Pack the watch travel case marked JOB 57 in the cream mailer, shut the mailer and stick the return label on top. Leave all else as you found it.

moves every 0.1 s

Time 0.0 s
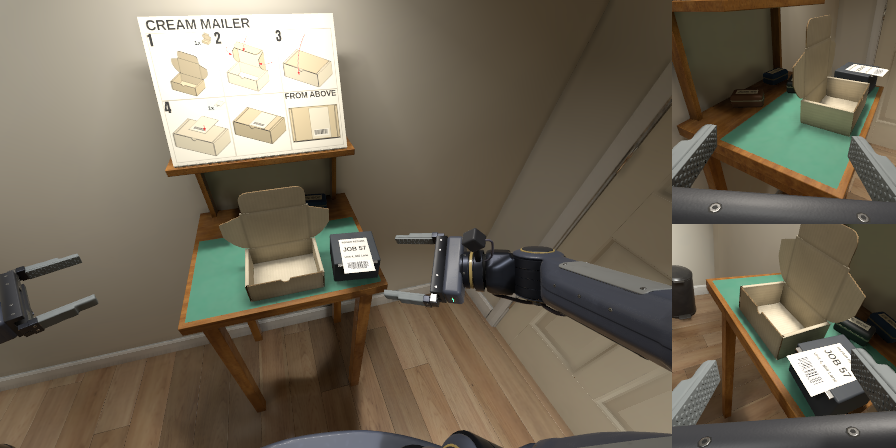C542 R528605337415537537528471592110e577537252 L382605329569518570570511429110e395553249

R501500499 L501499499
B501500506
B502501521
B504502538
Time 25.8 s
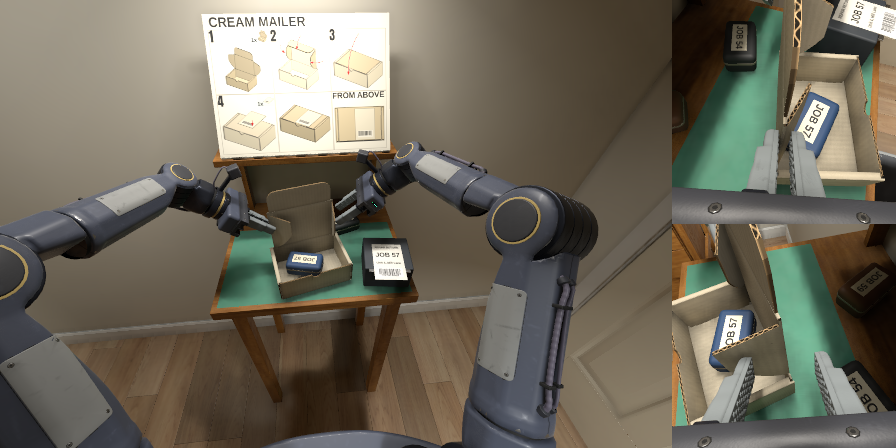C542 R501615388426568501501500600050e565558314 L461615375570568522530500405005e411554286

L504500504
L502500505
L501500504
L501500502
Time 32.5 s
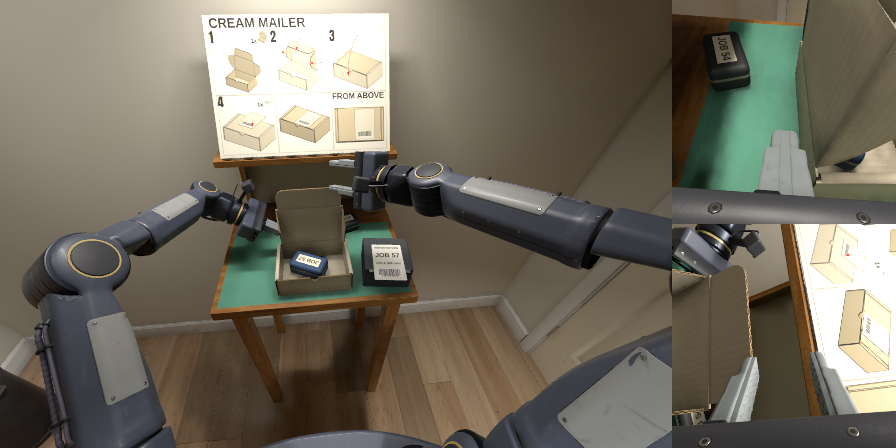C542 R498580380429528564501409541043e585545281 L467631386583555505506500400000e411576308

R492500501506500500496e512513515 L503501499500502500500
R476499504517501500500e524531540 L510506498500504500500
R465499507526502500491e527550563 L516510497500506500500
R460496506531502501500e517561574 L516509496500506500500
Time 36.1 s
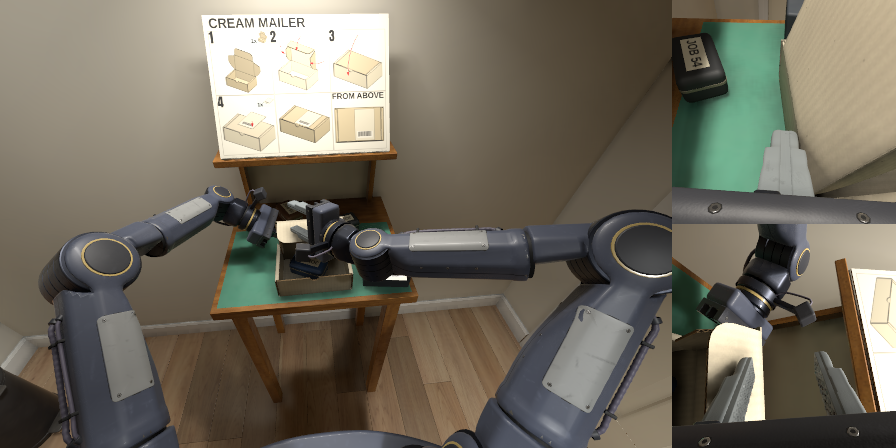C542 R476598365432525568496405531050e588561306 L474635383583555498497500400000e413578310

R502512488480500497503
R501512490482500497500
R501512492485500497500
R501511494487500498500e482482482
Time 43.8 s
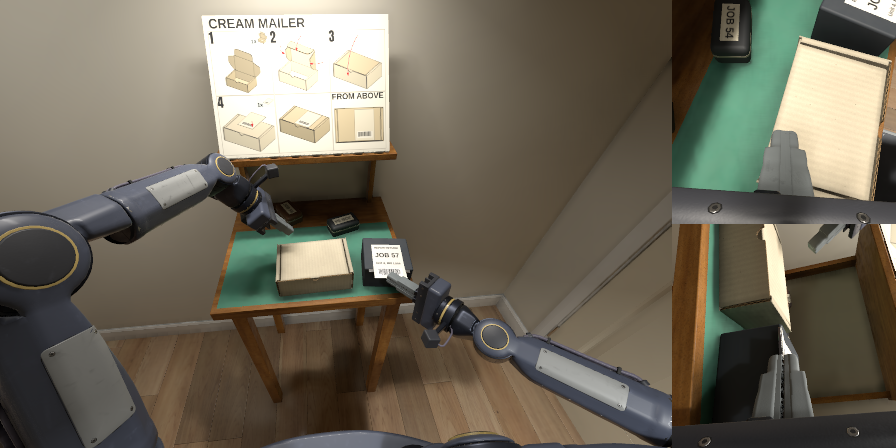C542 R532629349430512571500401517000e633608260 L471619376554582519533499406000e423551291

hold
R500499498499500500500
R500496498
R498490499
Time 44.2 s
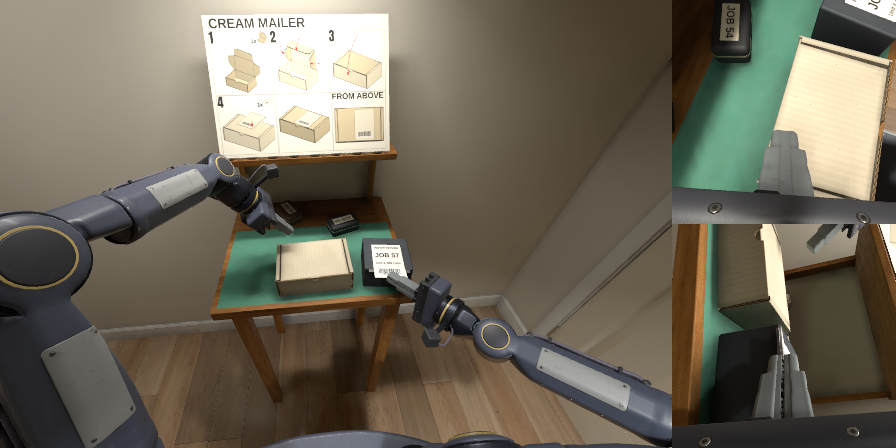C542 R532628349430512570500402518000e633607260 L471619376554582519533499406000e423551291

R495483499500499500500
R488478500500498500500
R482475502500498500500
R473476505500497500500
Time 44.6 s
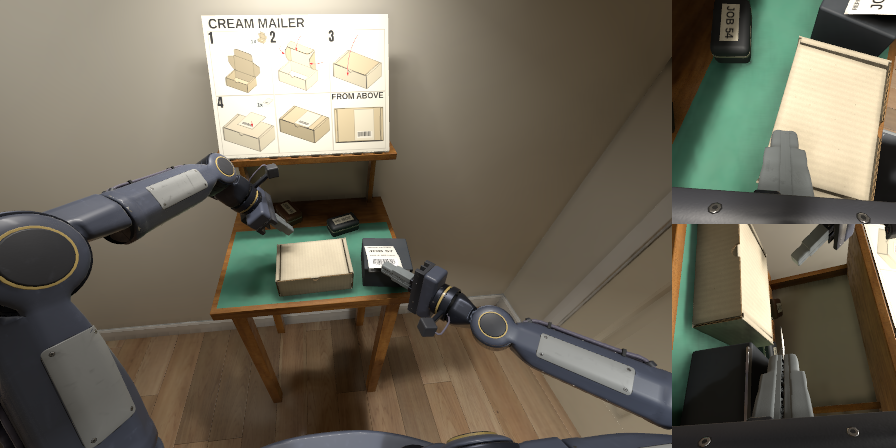C542 R526619350429513569500402518000e631597264 L471619376554582519533499406000e423551291

R466481506500496500500
R460488506500496500500
R458495506500496500500
R457498507500496500500
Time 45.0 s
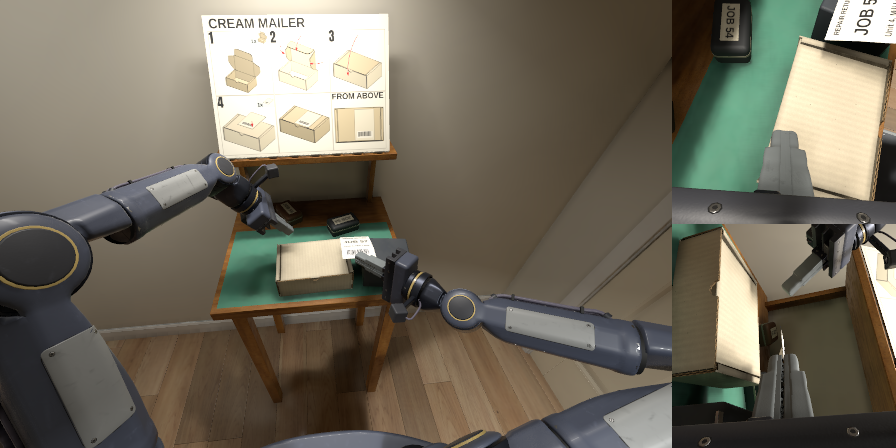C542 R510615353424513564499402518000e624586281 L471619376554582519533500406000e423551291

R456499507500496500500
R458499506500496500500
R462499506500497500500
R472499504500498500500
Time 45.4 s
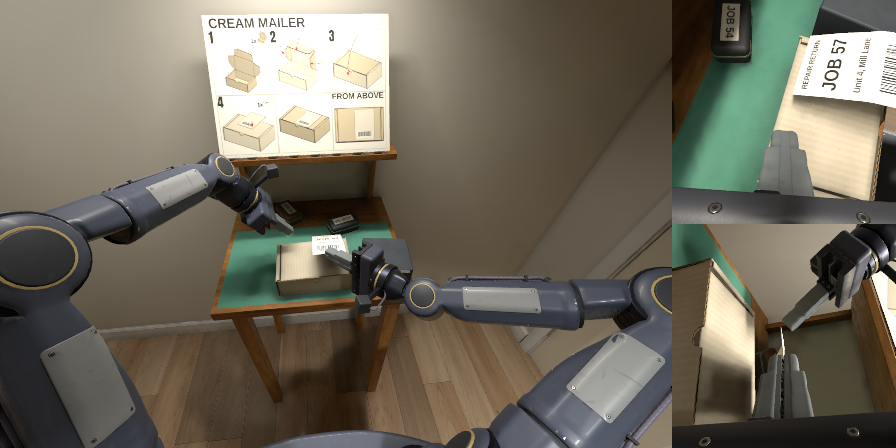C542 R494615355421513560498402518000e613582299 L471619376554582519533500406000e423551290

R481499502
R492499500500499500500
hold
hold
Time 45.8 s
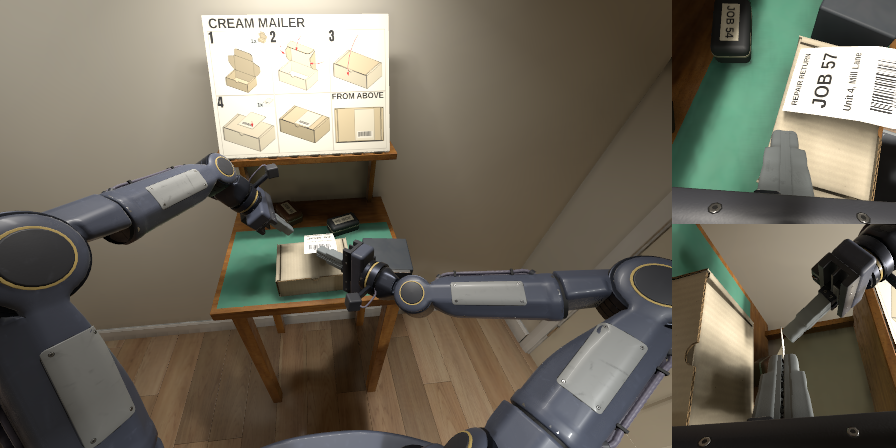C542 R491615356421513560498402518000e609581304 L471619376554582519533499406000e423551290

hold
R499503499501500500500
R498507499 L500500499
R498512499 L505502499
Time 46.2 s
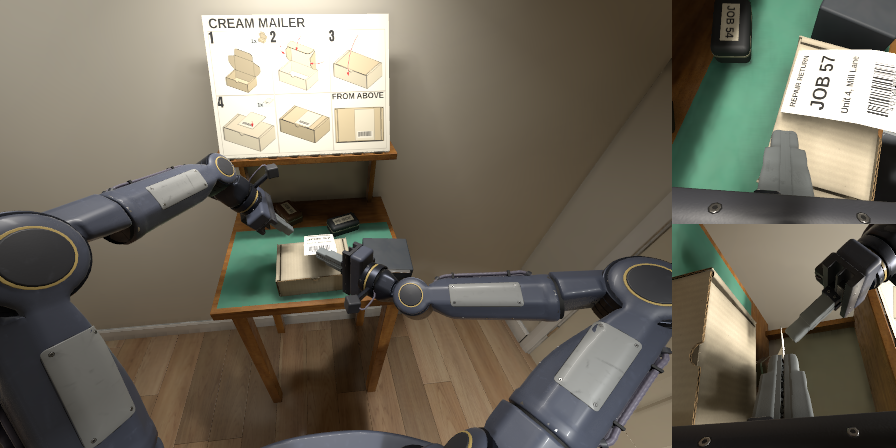C542 R490617356421512560498402517000e609583305 L471619376554582519534500406000e423551290

R499514499 L511505499
R500515499501500500500 L520509500
R500514498 L526512500
R500514497 L528514501501500500500e509506511
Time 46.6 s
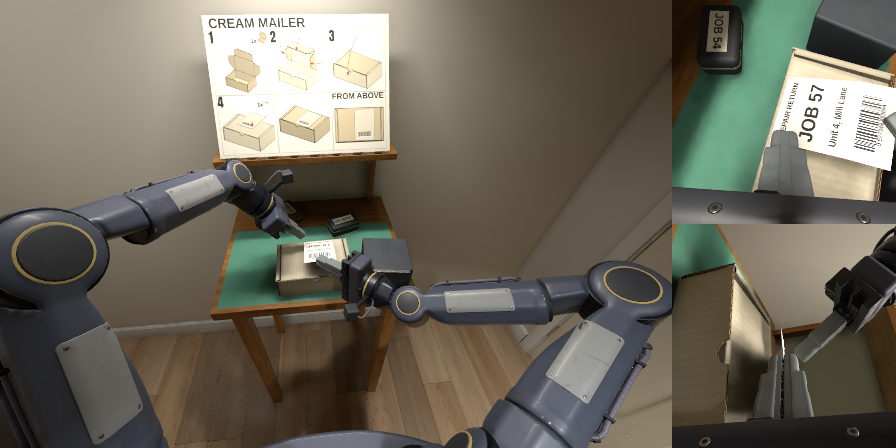C542 R490623356421512560498401517000e609590309 L480623376554582519533500406000e426552293

R500512497 L526514501e508506511
R500510497 L520515500e507506510
R500508497 L515514500e506505509
L508513500
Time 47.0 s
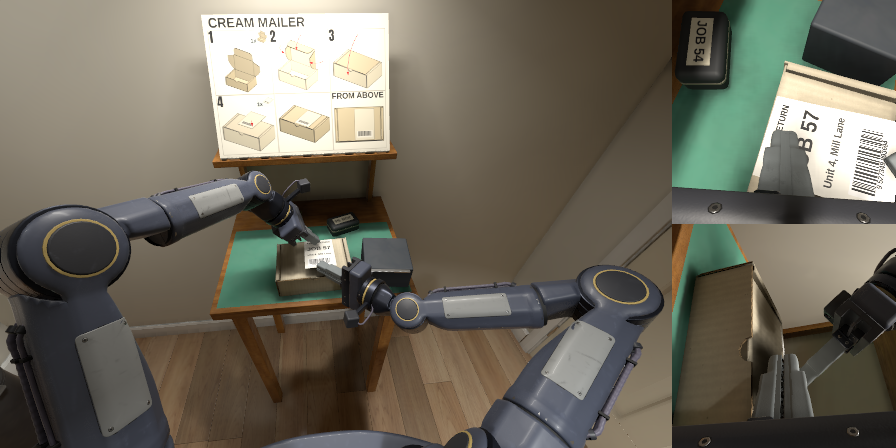C542 R490628355421512560498401517000e610594310 L488629377554582519533500406000e428554297

L504510500
R500500499 L500506499
R499500499500500500515 L499504499
hold
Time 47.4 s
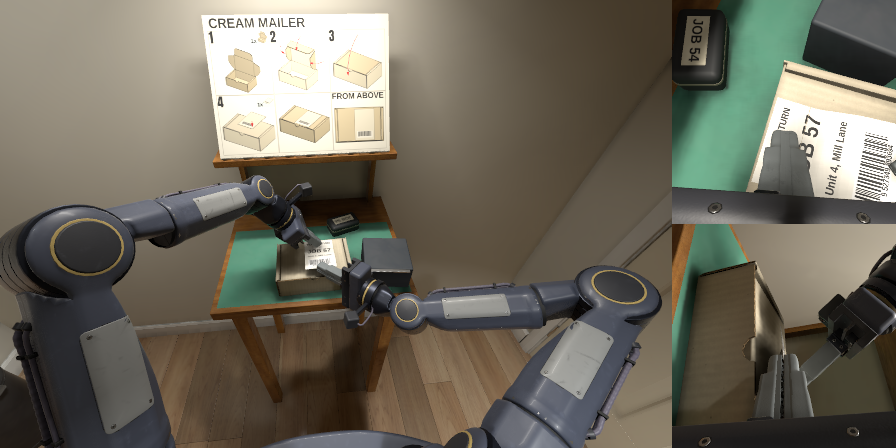C542 R490628355421512560498401517000e610595311 L488631377554582520533501406000e429554298

hold
R500499499
hold
hold
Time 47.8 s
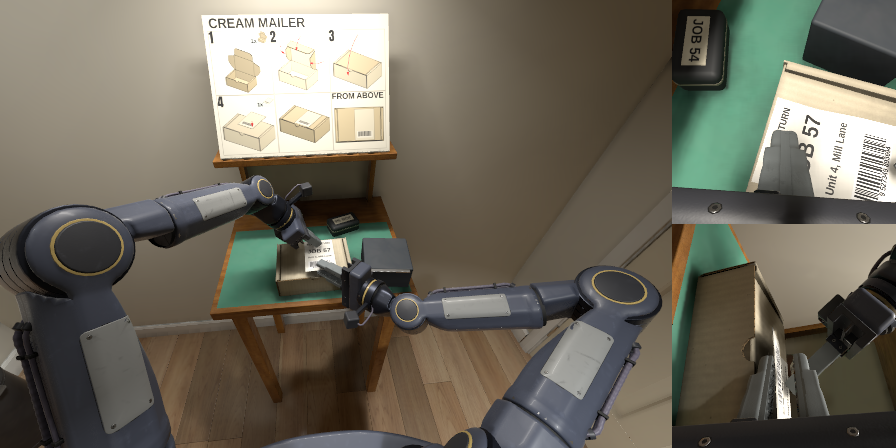C542 R490628355421512560498401517015e610595311 L488631377554582520533500406000e429554298

hold
hold
R500500495
R501500491
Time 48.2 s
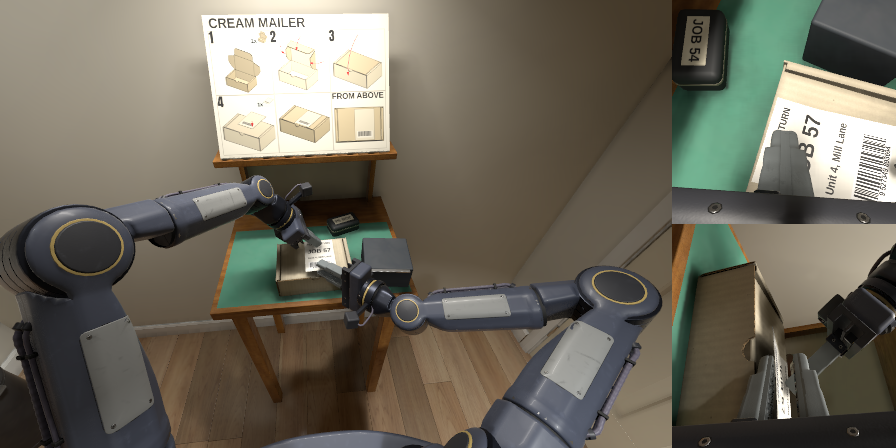C542 R490628354421512560498401517015e610595311 L488631377554582520533500406000e429554298

R501500485499500499500
R501497484498500497492
R501492486496499492500
R501487491493499486485
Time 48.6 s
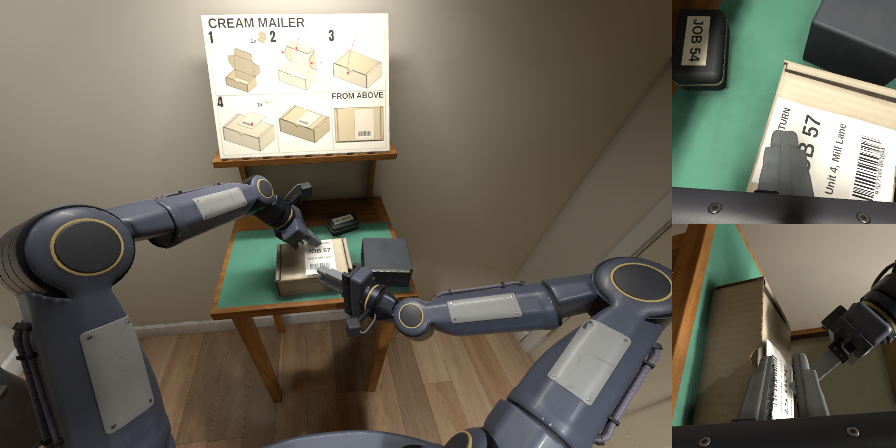C542 R491626349422521559490403521015e609586307 L488631377554582520533500406000e429554298

R499489502491498482500
R498492513490498481500
R499496520490498483500
R499499521492499486500
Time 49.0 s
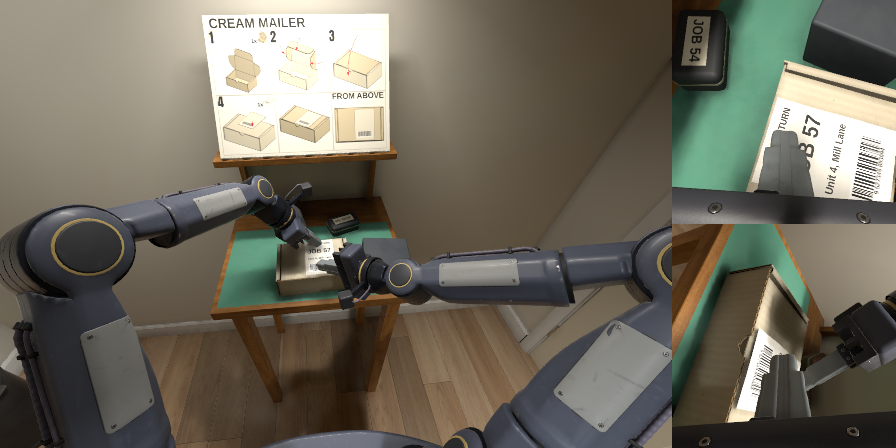C542 R491624354429547552466412533000e593556294 L488631377554581520533501406000e429555298

R498502522493499487500
R498503521493498488500
R499503522493498487500
R500505523493499486500e456485502
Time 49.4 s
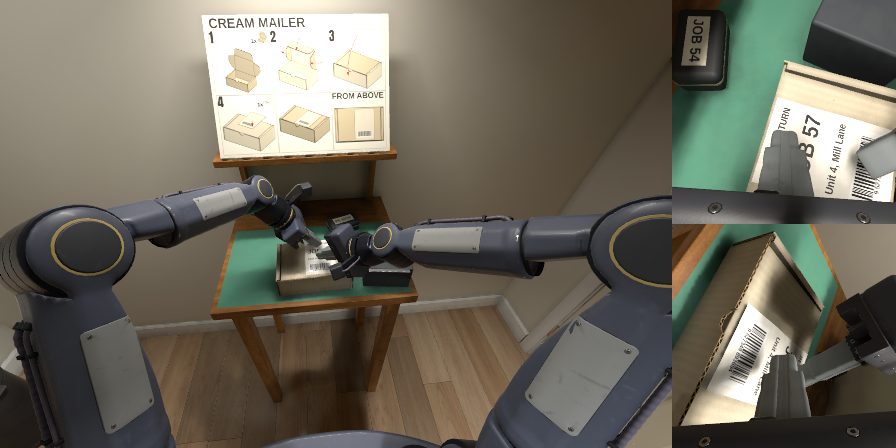C542 R490625364437564545450423540000e575545292 L488631377554581520533500406000e429555298

R500507522493499486500e461492507
R502513517495500489500
R501516511497500493500
R501514505
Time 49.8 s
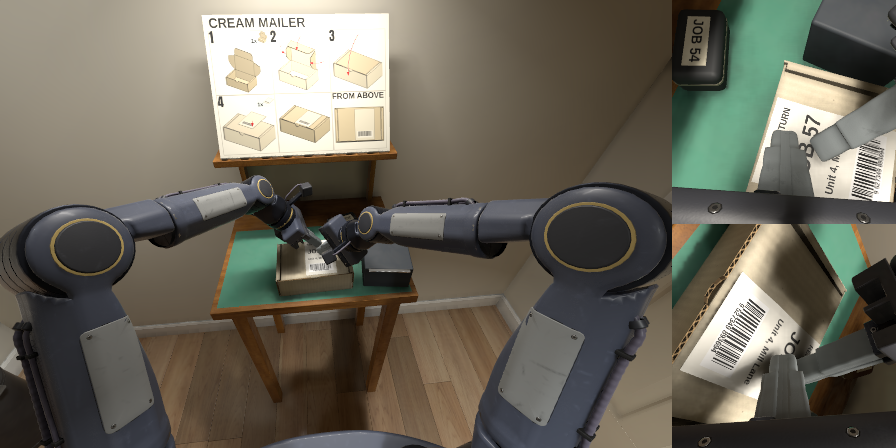C542 R490630370446574540440433544000e563544295 L488631377555581520533500406000e429554298

R500509500
R501505492
R502504486
R502505479
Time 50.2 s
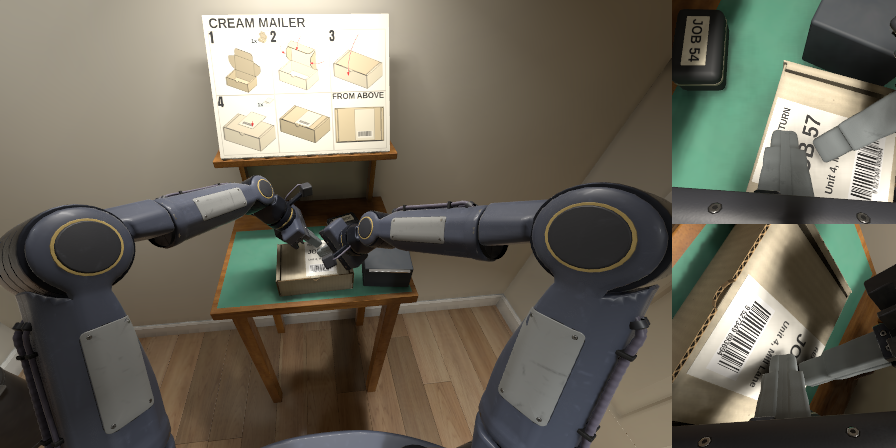C542 R490631368446573541441432544000e564544295 L489631377555581519533500406000e429554298

R502505477
R502505476
R502505477497499499500
R502505479
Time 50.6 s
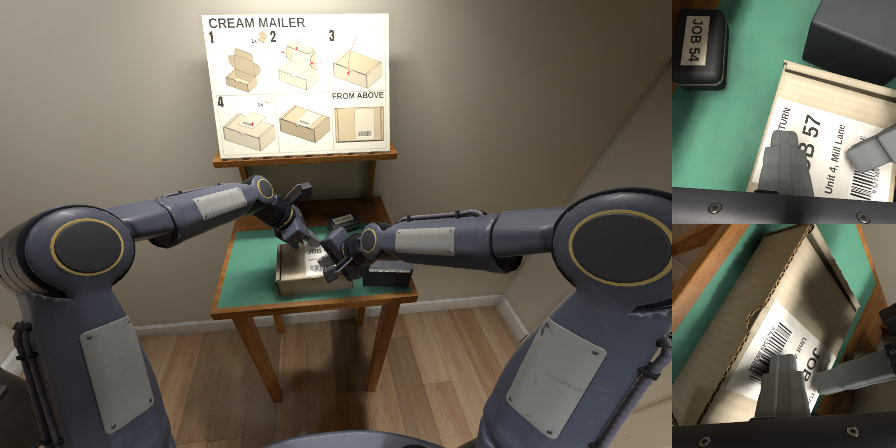C542 R491631361446573541441432543000e565542290 L488631377555582520533500406000e429554298

R502504481
R501504486
hold
hold
R500501495 L500500499
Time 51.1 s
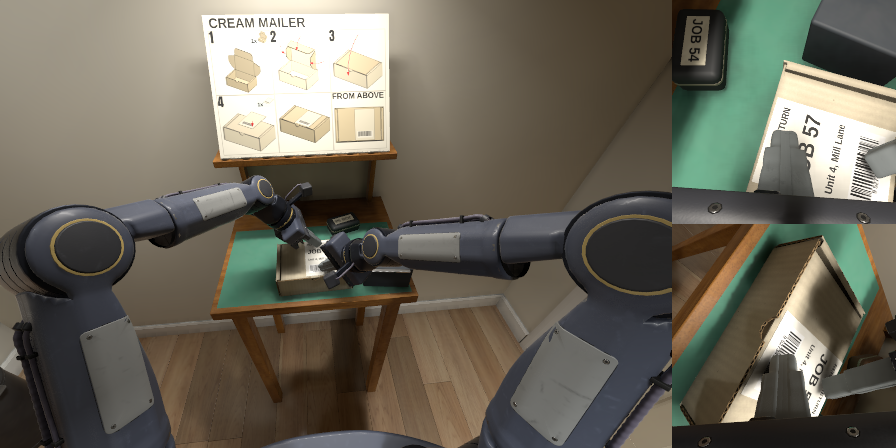C542 R492632358446574541441432544000e565541288 L488631377555582519533500406000e429554298

R501497495498500499510 L498495499500499501511
R503489496499499500507 L493485498500498500500
R507479499500499501536 L485475495501496500540
R516472501500498501500 L473469491501494499500
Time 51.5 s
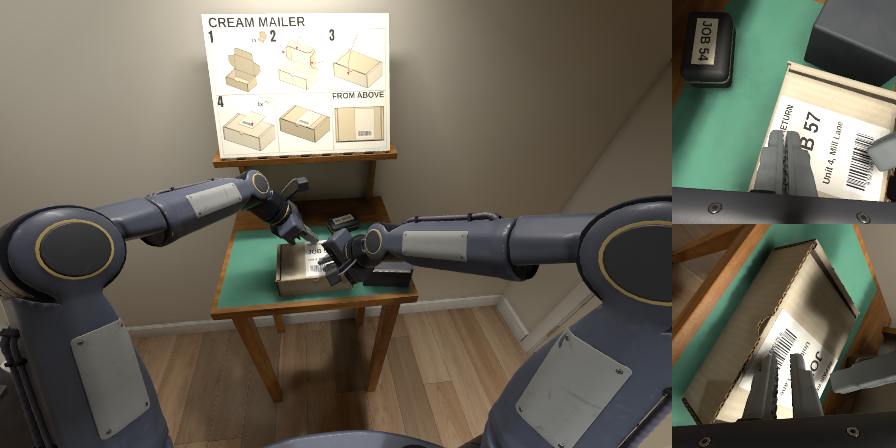C542 R493628357446574540440433544006e567540284 L486626376554582521536501407009e428552294

R524469502501497501540 L462469488501491499540
R532472504501496501540 L453475487501490498540
R537476505501496501540 L449482485500490498540
R540482506500496501540 L448488485500490498540
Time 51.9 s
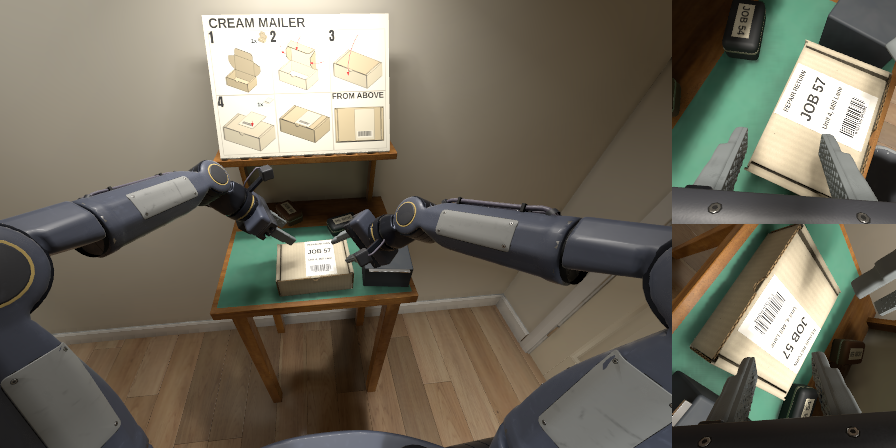C542 R505616359443573538439432540053e575539276 L468616371552580529548501412067e421546281

R541485506501496501540 L448489485501490499540
R533490504501496501540 L459492488501493499529
R524493503501498500529 L471495491500495499500
R512497501500499500500 L487498496
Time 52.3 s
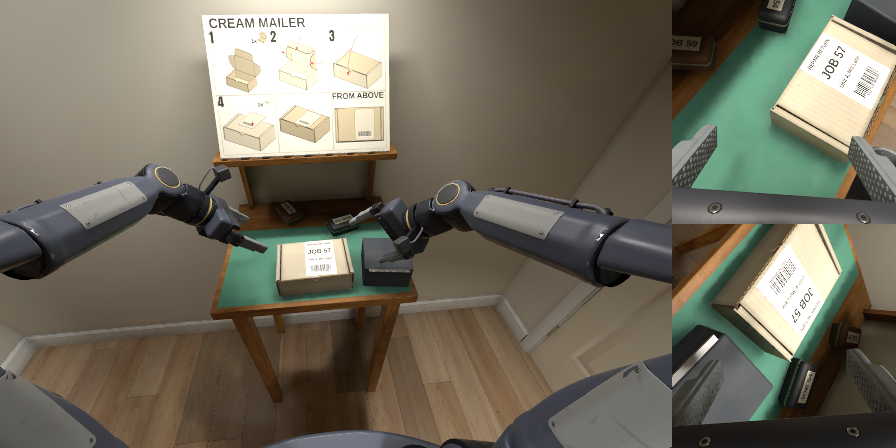C542 R519612361440572536438431537110e578539272 L451612367550579536558500418110e417543271

L495499498500499500500
hold
hold
hold
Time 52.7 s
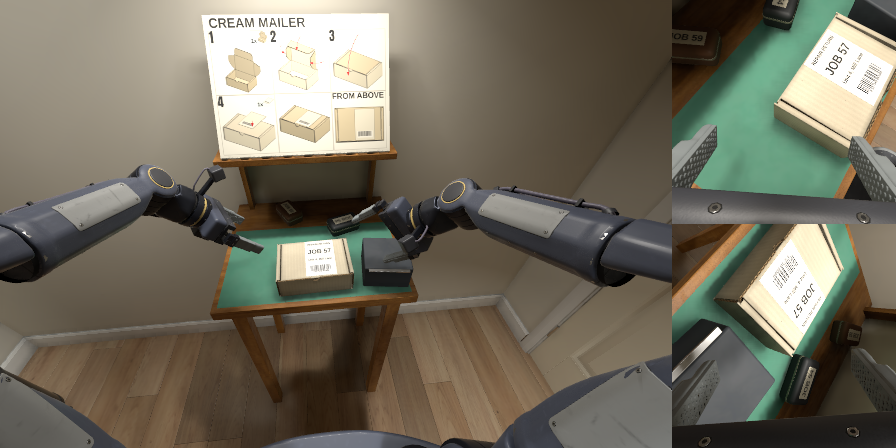C542 R520612361440572535438431537110e578539272 L449612366550579536558500419110e417543270

hold
hold
hold
hold
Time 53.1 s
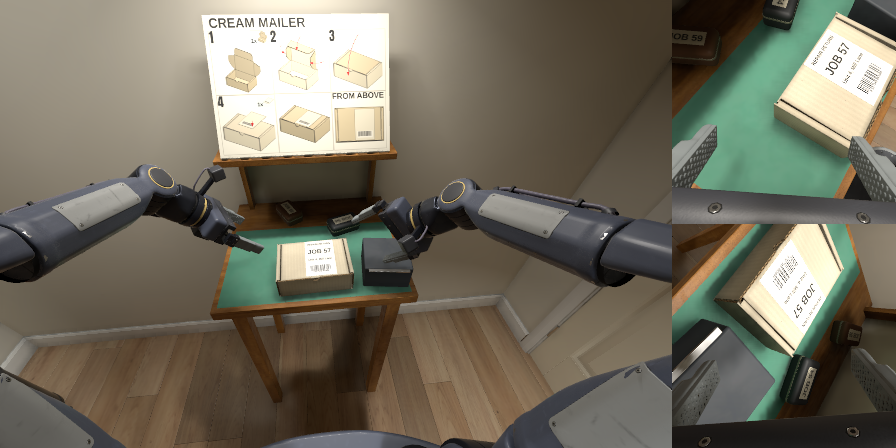C542 R520612361440572535438431537110e578539272 L449612366550579536558500419110e417543270

hold
hold
hold
hold
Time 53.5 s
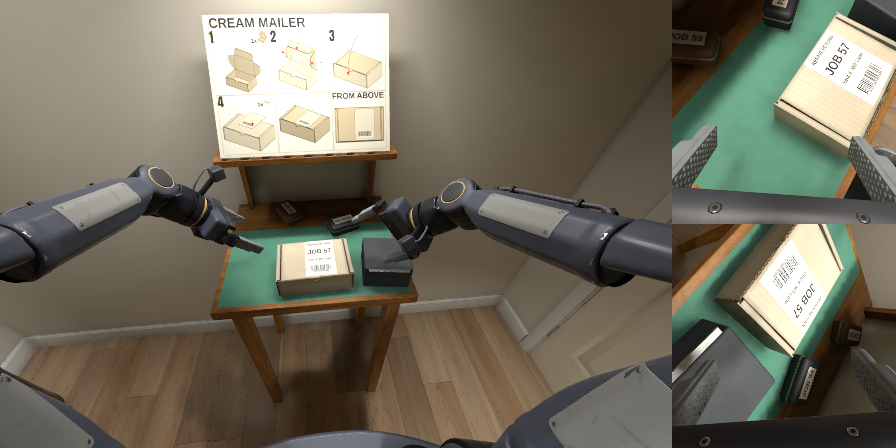C542 R520612361440572535438431537110e578539272 L449612366550579536558500419110e417543270

done
